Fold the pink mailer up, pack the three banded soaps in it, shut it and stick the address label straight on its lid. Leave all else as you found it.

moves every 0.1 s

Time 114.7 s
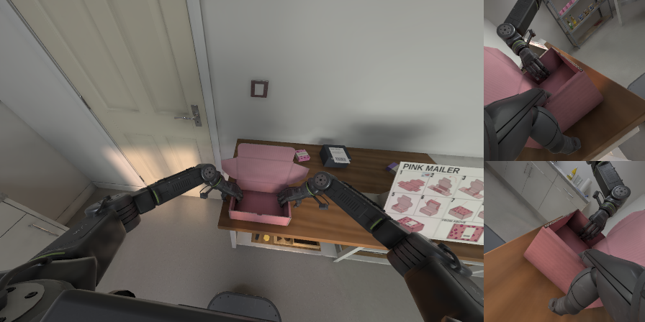C547 R552662335499600500401499512045t512511604i517568605m503568605r490569602l476589585e598599267 L489662342500600499400500510046t512490605i518431606m503432605r489431602l477423590e419597294 E507546

R502446488500503500500l500495503 L494445495l500501501
R507446490l500495503 L490446496l499500501
R512463494l500496502 L486464499l500502501
R514483497l500496502 L486484501l500503501
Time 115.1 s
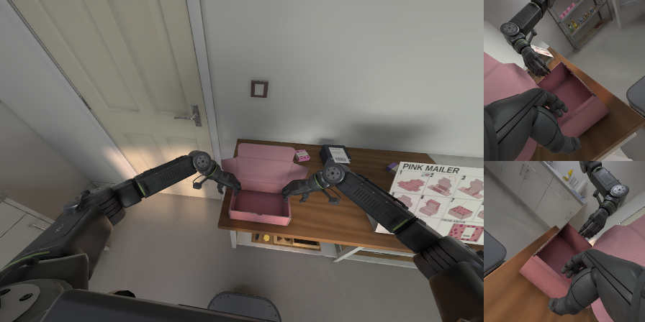C546 R554644333500600501401500514045t512511604i517568605m503568605r490569602l476583589e607593264 L486644341500600500401500511045t512490605i518431606m503432605r489431602l477424591e411591295 E507546

R510498499l500497502 L490498501l500502500
R505504499499500500500l500497501 L495504500l500502500
R501506499l500497501 L499506499
R499507498l500497501 L501507499l500503500
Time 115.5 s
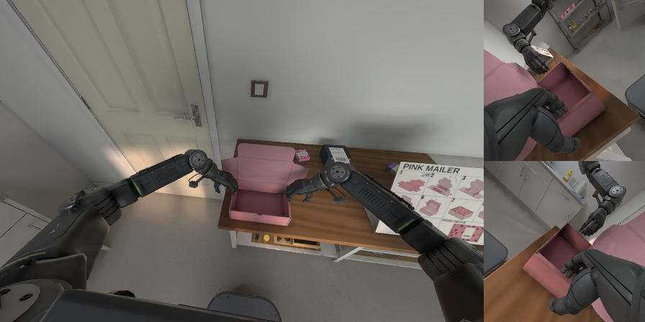C547 R556645332500600500401500514045t512511604i517568605m503568605r490569602l476578590e607592263 L484645341500600499401500511045t512490605i518431606m503432605r489431602l477427592e410591294 E507546

R499508499l500496501 L501508499
R499510499l500495501 L501509499l500502500
R499512499l500496501 L500511499
R499514499l500496500 L500513499
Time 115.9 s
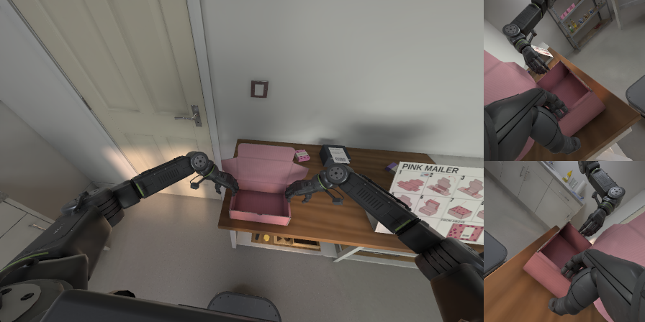C546 R556646333498600501401498514044t513511604i517568605m503568605r490569602l476573592e607593264 L484647342501600500401501511045t512490605i518432606m503433604r489431602l477430592e411592295 E507546

R500515499 L499513499
Lm501498503
hold
hold
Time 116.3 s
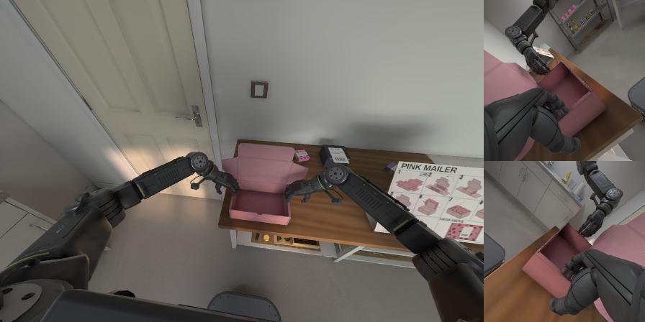C546 R556647334497600501401497515043t513511604i517567604m503567604r490569602l477570591e606594265 L485647343503600500401503511044t512489605i518432605m503433603r489431602l477430592e412593296 E507546

R501509500i501502502m501502502 L499508499m501497504
R501491497499502497500 L498490497499498502500i499499500
R501472492500506498500e517486491 L497471493499495501500m501496504e482485498
R501464483501512501500e525482479 L494464484500488499500
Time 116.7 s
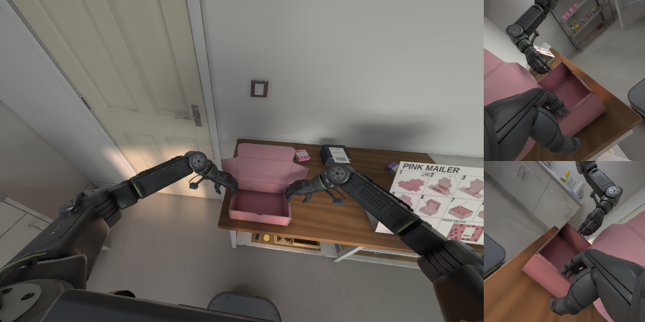C547 R556644331498600500402498517045t513511604i518569606m504569606r490569602l477570591e608592261 L484643341502600499400502508046t512489605i517432605m504430607r489431602l477430592e409591293 E507546

R503466473502517503500m500499500 L491466474501483496500m500501499
R504475466503520505500i500499499m499499499 L489475468502480494500i501500500
R504480466503521506500 L488480468501479493500m499502498
R503482468503522507500 L489483470501478493500
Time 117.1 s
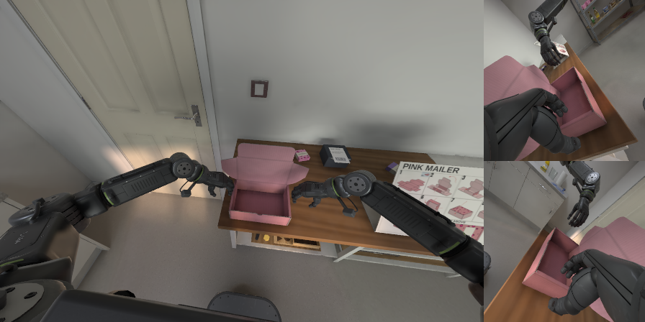C546 R557633322494600505408492539044t513511604i518568606m503568605r490569602l477570591e619586249 L481633332507600503401508485045t512489605i518432605m504432606r489431602l477430592e396585285 E507546

R503483470502522507500 L489483472500478493500
R503483470502522506500 L489483471501478493500
R503484470502520506500 L490483471501480493500
R501488478502514505500 L493488479500486495500
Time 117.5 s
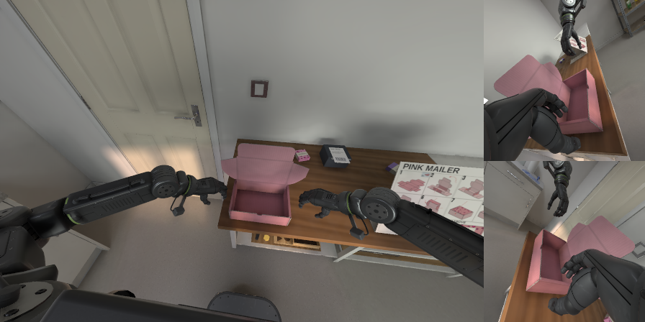C546 R558627312489599511423485562044t513511604i518568605m503568605r490569602l477570591e626576235 L477627322514599507410516459045t512489605i518432605m503432605r489431602l477430592e385580273 E507546

R500494488 L497494489
hold
hold
hold
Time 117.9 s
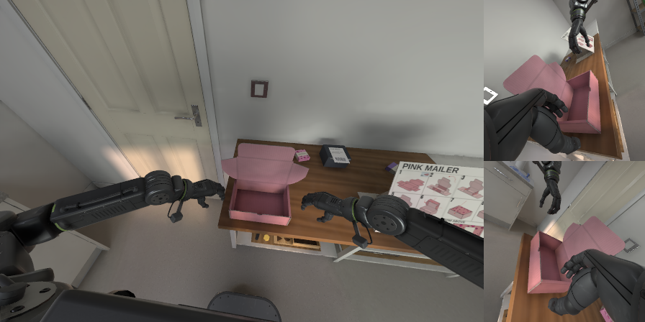C546 R558626310487598512428482567044t513511604i518568605m503568605r490569602l477570591e627573232 L476626320516598508413518454045t512489605i518432605m503432605r489431602l477430592e384579272 E507546

hold
hold
R500499497 L499499497
R500499497 L498499497
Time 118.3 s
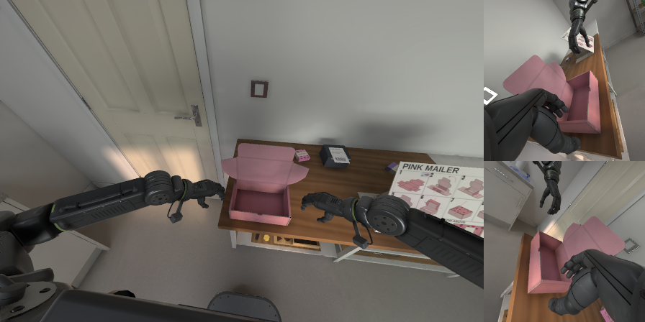C546 R558626309487598512427482566044t513511604i518568605m503568605r490569602l477570591e627573232 L476626320516598508413518454045t512489605i518432605m503432605r489431602l477430592e384579272 E507546

hold
hold
L500500498
hold
hold
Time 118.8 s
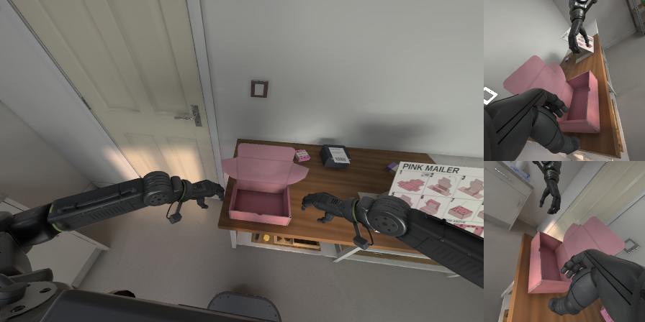C546 R558626309487598512427482566044t513511604i518568605m503568605r490569602l477570591e627573232 L476626319516598508413518454045t512489605i518432605m503432605r489431602l477430592e383578271 E507546

R503488507502507501500t500497500i500503500m500503500r500502500l500503500
R507477516505513503500t500491500i500508500m500508500r500508500l501505500
R510469522507518504500t500486500i500513500m500513500r500513500l501509498
R511468523508519504500t500484499i500515499m500516500r500515500l500511496
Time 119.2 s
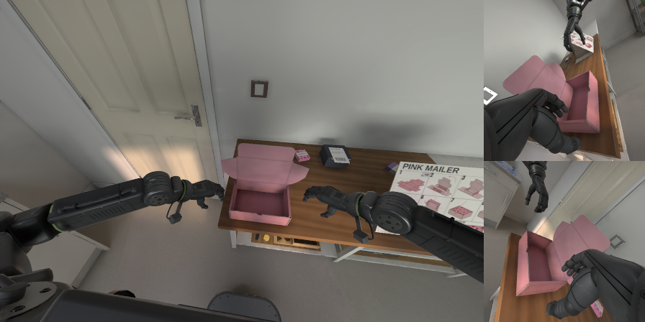C546 R560621313486598517435478573056t512505605i518574605m503574605r490574602l477575591e628571231 L476626319516598507413518454045t512489605i518432605m503432605r489431602l477430592e383578271 E507546

R511467523508520504500t500487498i500511499m500514500r500513500l500510496
R511467523508520504500t500492499i500508499
R511467523508520504500l499504498
R510468523508519504500
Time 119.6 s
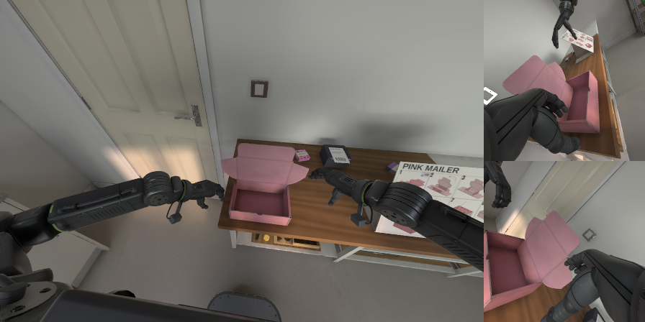C546 R564609322487595529455468584080t512489603i518589604m503590605r490589602l477586587e627572232 L476626319516598507413518454045t512489605i518432605m503432605r489431602l477430592e383578271 E507546

R510468523508519504500
R510469522508519504500
R507478515506513503500
R503489506503507502500
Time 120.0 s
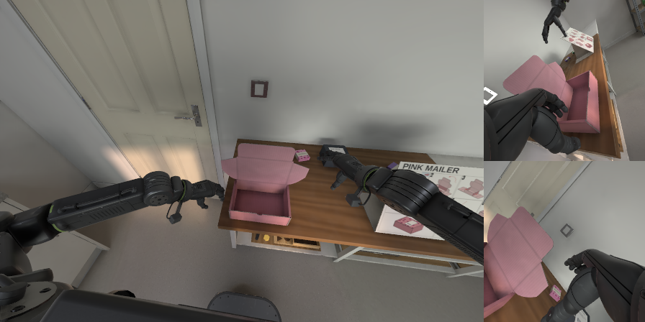C546 R568597331490591541479458588080t513489603i518590604m503590605r490590602l476588586e626576235 L476626319516598507413518454045t512489605i518432605m503432605r489431602l477430592e383578271 E507546

hold
R500499499
hold
hold
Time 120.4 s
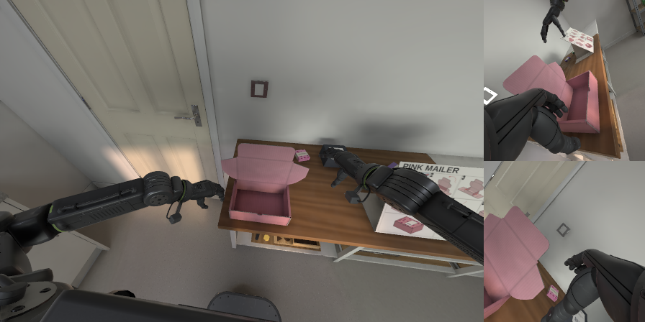C546 R569597332490590542481457588080t513489603i518590604m503590605r490590602l476588586e626577235 L476626319516598507413518454045t512489605i518432605m503432605r489431602l477430592e383578271 E507546

B499498501
B497494504
B495489507
B493484509
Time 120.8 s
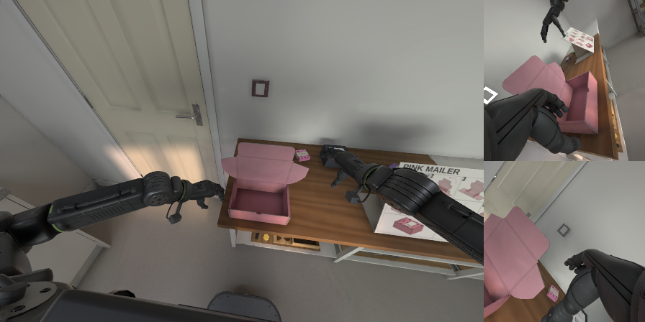C547 R569596331491591541481458588080t513489603i518590604m503590605r490590602l476588586e626577235 L476626319516598507413518454045t512489605i518432605m503432605r489431602l477430592e384578271 E507546

B491479512
B489475515
B487471517
B485467519
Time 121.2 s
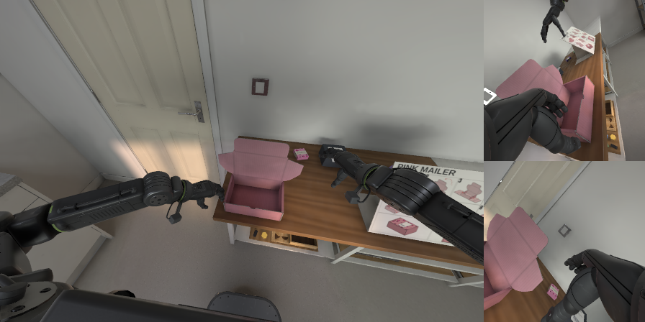C546 R569597331491591541481457588080t513489603i518590604m503590605r490590602l476588586e624577235 L476626319516598507413518454045t512489605i518432605m503432605r489431602l477430592e382578273 E507546

B483463522
B482459525
B481455526
B479451528
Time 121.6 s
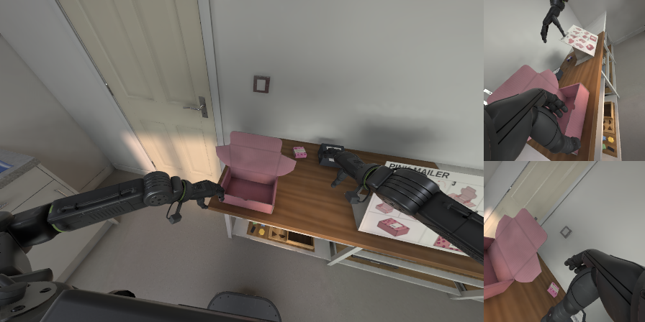C546 R569596332491590542481457588080t513489603i518590604m503590605r490590602l476588586e624577235 L476626319516598507413518454045t512489605i518432605m503432605r489431602l477430592e382578274 E507546

B477448530
B476446532
B476443534
B475440535
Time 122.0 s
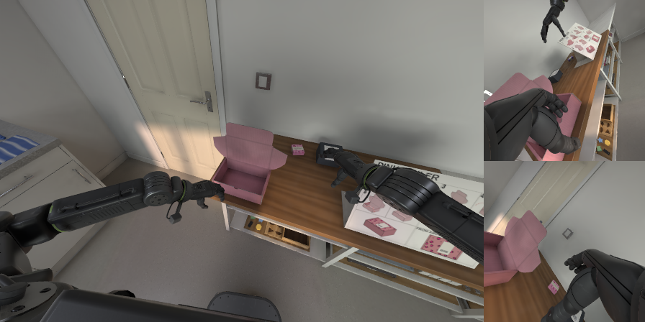C546 R569596332491590542481457588080t513489603i518590604m503590605r490590602l476588586e623577236 L476626320516598508413518454045t512489605i518432605m503432605r489431602l477430592e382578275 E507546

B474438536
B473437537
B472435538
B472434539
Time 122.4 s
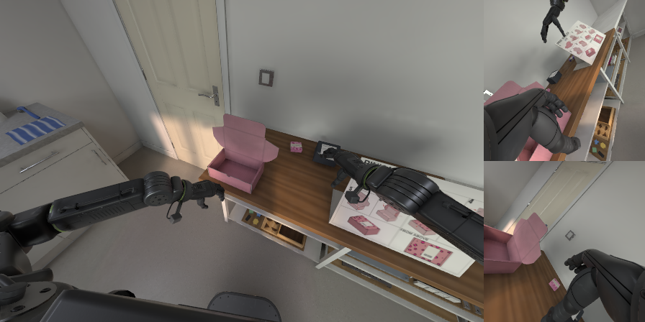C546 R569597332491590541481457588080t513489603i518590604m503590605r490590602l476588586e623577236 L476626319516598507413518454045t512489605i518432605m503432605r489431602l477430592e381578275 E507546

B472433539
B472432539
B471432540
B471433540
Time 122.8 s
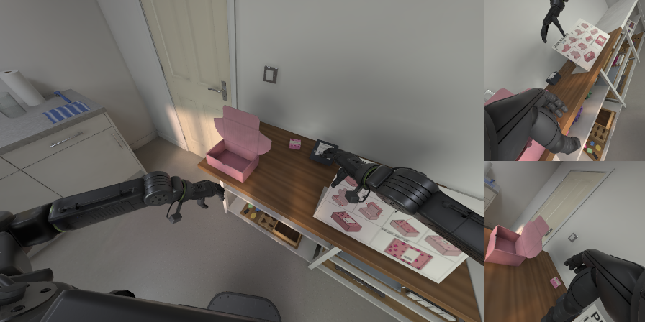C546 R569597332490590541481457588080t513489603i518590604m503590605r490590602l476588586e622577236 L476626320516598507413518454045t512489605i518432605m503432605r489431602l477430592e381578275 E507546

B472433539
B472433539
B472434539
B473436537
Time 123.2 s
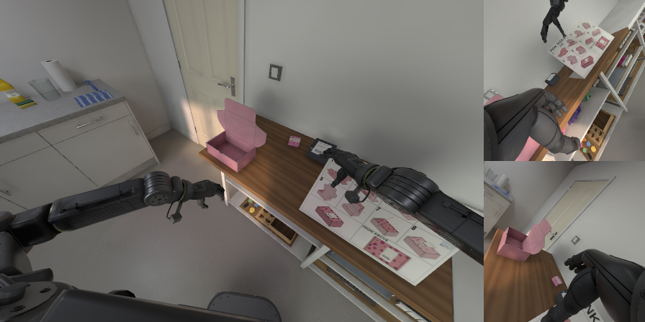C546 R569597332490590542481457588080t513489603i518590604m503590605r490590602l476588586e626577236 L476626320516598508413518454045t512489605i518432605m503432605r489431602l477430592e383578271 E507546

B474438536
B474440535
B475442534
B477445533
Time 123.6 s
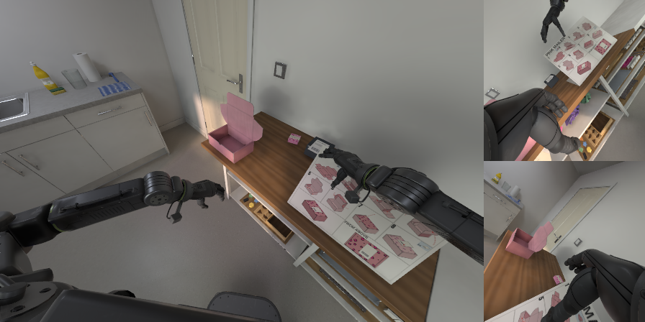C546 R569597332490590542481457588080t513489603i518590604m503590605r490590602l476588586e623577236 L476626320516598508413518454045t512489605i518432605m503432605r489431602l477430592e381578275 E507546

B478448531
B479451529
B480454527
B481458525
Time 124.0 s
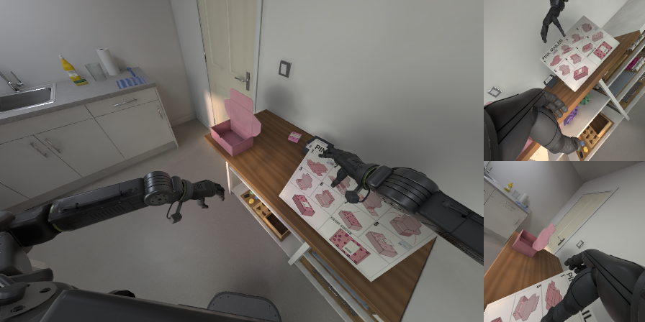C546 R568597332490590542481457588080t513489603i518590604m503590605r490590602l476588586e623577236 L476626320516598508413518454045t512489605i518432605m503432605r489431602l477430592e381578274 E507546

B483462522
B485466520
B487470518
B488474515
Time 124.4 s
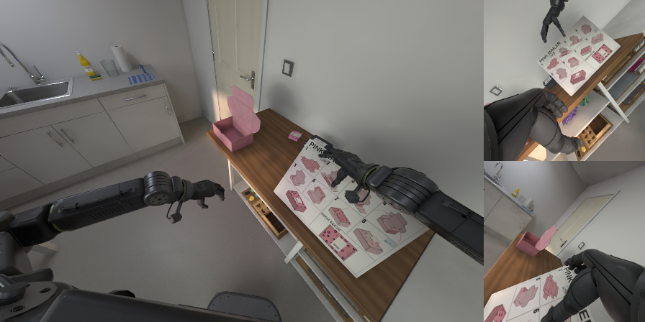C546 R568597332490590542481457588080t513489603i518590604m503590605r490590602l476588586e624577236 L476626320516598508413518454045t512489605i518432605m503432605r489431602l477430592e382578273 E507546

B490478513
B492483510
B494488507
B496492505
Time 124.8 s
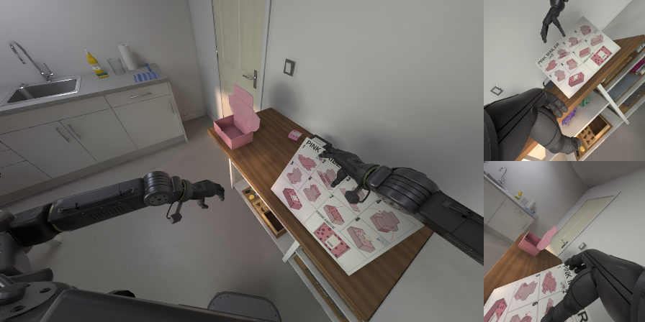C546 R568597332490590542481457588080t513489603i518590604m503590605r490590602l476588586e624577236 L476626320516598508413518454045t512489605i518432605m503432605r489431602l477430592e382578272 E507546

hold
hold
hold
E493500
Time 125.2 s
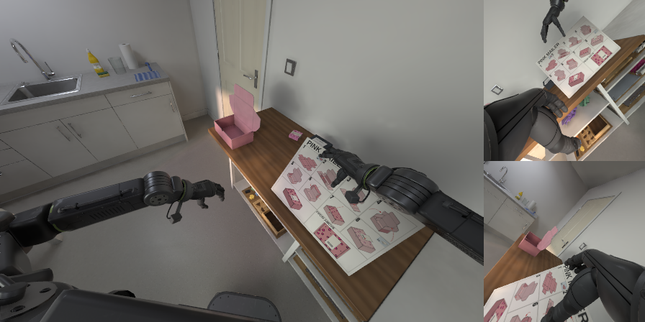C546 R569597332490591541481457588080t513489603i518590604m503590605r490590602l476588586e626577235 L476626319516598507413518454045t512489605i518432605m503432605r489431602l477430592e383578271 E507546

E471501
E439502
E406503
E384503
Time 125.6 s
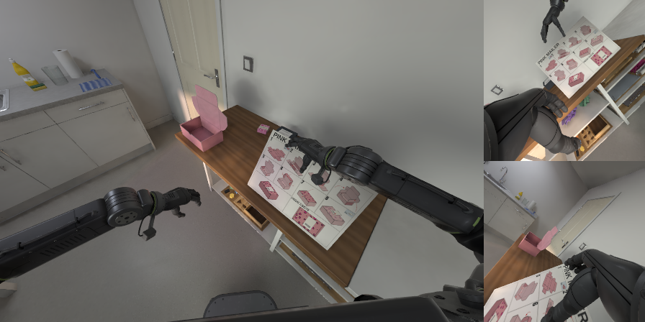C547 R545596344482590539462457582080t513489603i518590604m503590605r490590602l476588586e621577262 L457626312514598511425518437045t512489605i518432605m503432605r489431602l477430592e377578245 E495547

E377503
E388503
E415502
E450502
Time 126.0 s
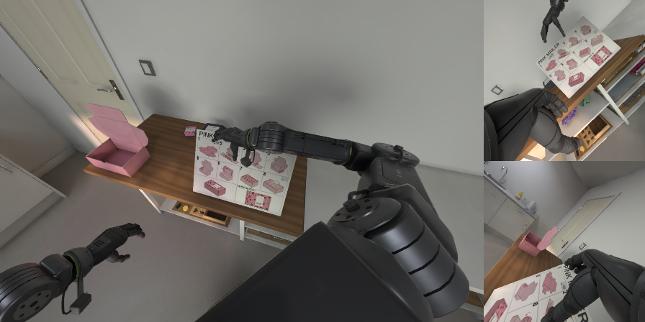C548 R482596351465590524426457552080t513489603i518590604m503590605r490590602l476588586e589576318 L422625280507598516467518407045t512489605i518432605m503432605r489431602l477430592e386578181 E465548

hold
hold
hold
hold
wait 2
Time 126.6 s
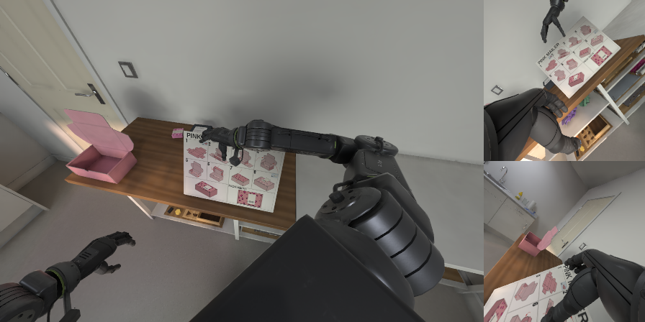C548 R476596350464590523424457549080t513489603i518590604m503590605r490590602l476588586e584576322 L419625276506598517471518406045t512489605i518432605m503432605r489431602l477430592e388578176 E462548

R512483511
R523467524501499499500
R531456533
R533453535501498499500
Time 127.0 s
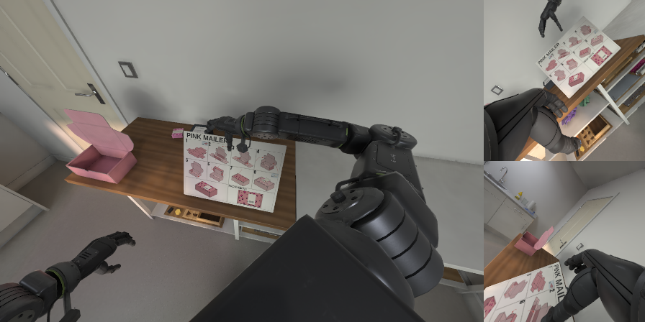C548 R481589355464591523423458548080t513489603i518590604m503590605r490590602l476588586e589566322 L419625276506598517471518406045t512489605i518432605m503432605r489431602l477430592e388578176 E462548

R533452535
R532452535501499499500
R532452535501499499500
R533453535500498498500
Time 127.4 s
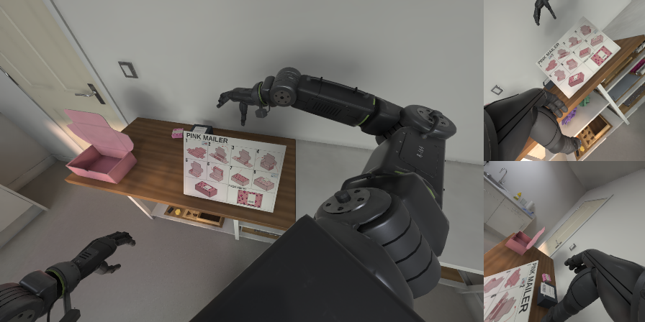C548 R493571370465591523422459546080t513489603i518590604m503590605r490590602l476588586e594554319 L419625276506598517471518406045t512489605i518432605m503432605r489431602l477430592e388578176 E462548

R534455535501498498500
R535461535501497498500
R536484532503494496500
R537510527504490493500
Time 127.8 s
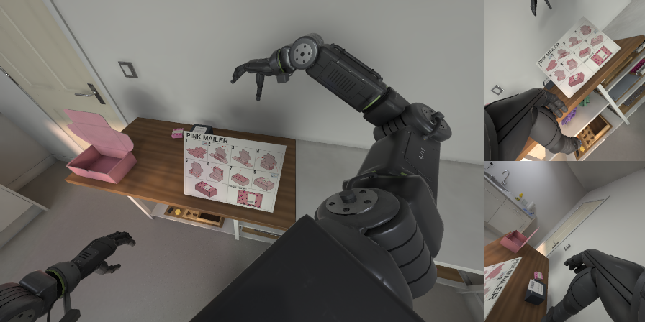C548 R506558383467592522418460542080t513489603i518590604m503590605r490590602l476588586e593554320 L419625276506598517471518406045t512489605i518432605m503432605r489431602l477430592e388578176 E462548

R532536518505488491500
R527552509506487490500
R522560503506487490500
R521562501506488490500
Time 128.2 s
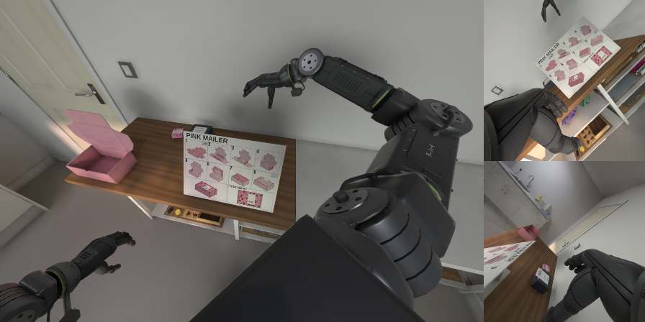C548 R516574388474593524409468526080t513489603i518589604m503590605r490590602l476588586e596550317 L419625276506598517471518406045t512489605i518432605m503432605r489431602l477430592e388578176 E462548

R520563501505488490500
R520563502505487490500
R520564502505487491500
R520564501505487491500
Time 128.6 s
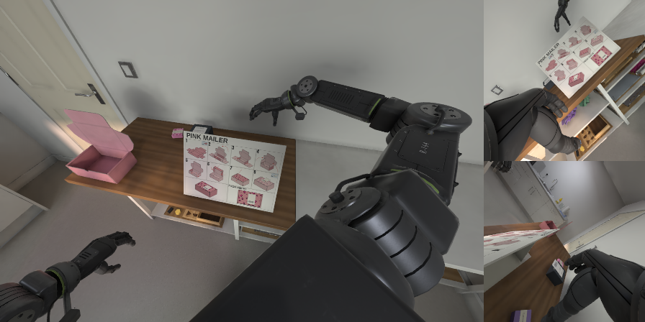C548 R522594389480595526404476512080t513489603i518589604m503590605r490590602l476588586e596552317 L419625276506598517471518406045t512489605i518432605m503432605r489431602l477430592e388578176 E462548

R520563501505488490500
R520562500505488490500
R519562501505487490500
R519563501506487490500
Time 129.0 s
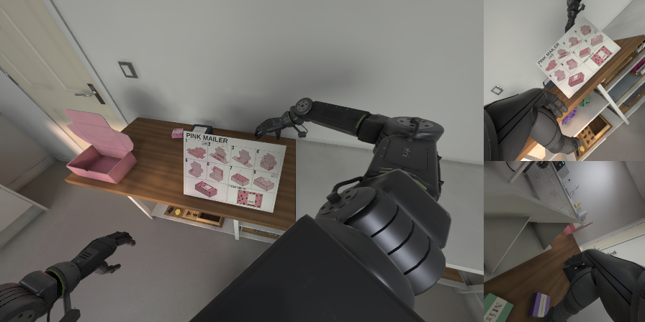C548 R530617390486595529401487495080t513489603i518589604m503590605r490590602l476588586e593561319 L419625276506598517471518406045t512489605i518432605m503432605r489431602l477430592e388578176 E462548

R519563501506487491500
R519559500505488491500
R513541499503492493500
hold
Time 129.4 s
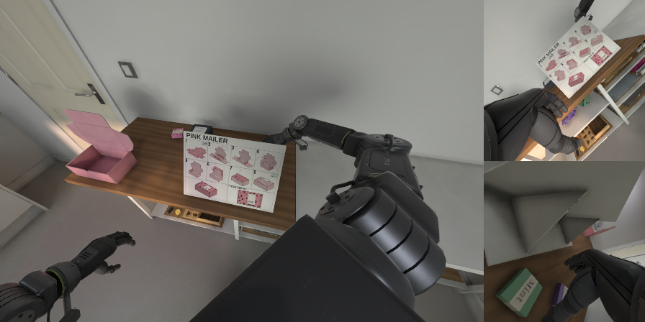C548 R537640391491594533402499478080t513489603i518589604m503590605r490590602l476588586e588574320 L419625276506598517471518406045t512489605i518432605m503432605r489431602l477430592e388578176 E462548

hold
hold
hold
R500499499
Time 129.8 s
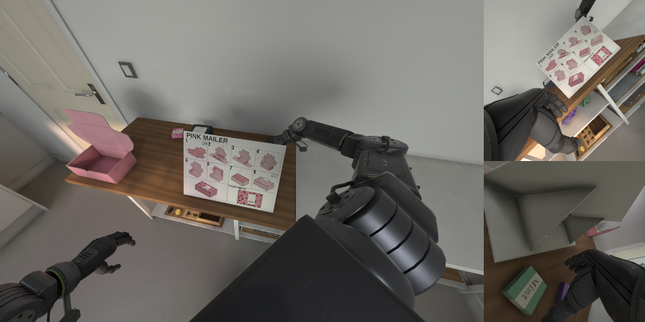C548 R537642391493594533403500477080t513489603i518589604m503590605r490590602l476588586e588574320 L419625276506598517471518406045t512489605i518432605m503432605r489431602l477430592e388578176 E462548

hold
R500499500
R499499501
Re498498502
hold
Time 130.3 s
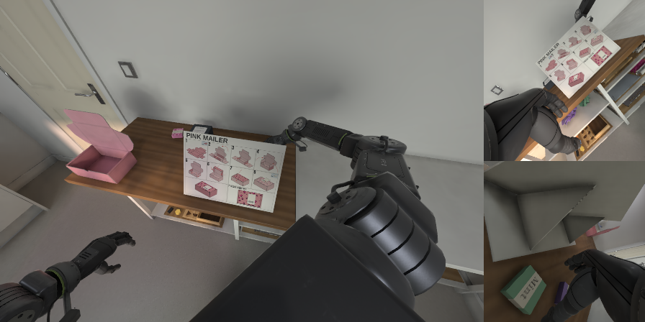C548 R537642392493594533403500478080t513489603i518589604m503590605r490590602l476588586e587574320 L419625276506598517471518406045t512489605i518432605m503432605r489431602l477430592e388578176 E462548

hold
hold
hold
R501521498
R502542498
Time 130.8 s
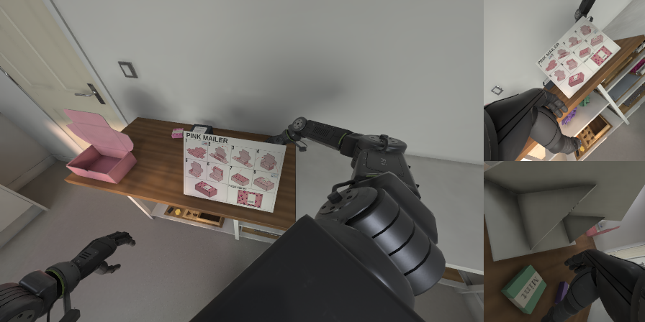C548 R537643392493594533403500477080t513489603i518589604m503590605r490590602l476588586e587575321 L419625276506598517471518406045t512489605i518432605m503432605r489431602l477430592e388578176 E462548

R502549497500499500500
R502541498
R501533498
R501528498
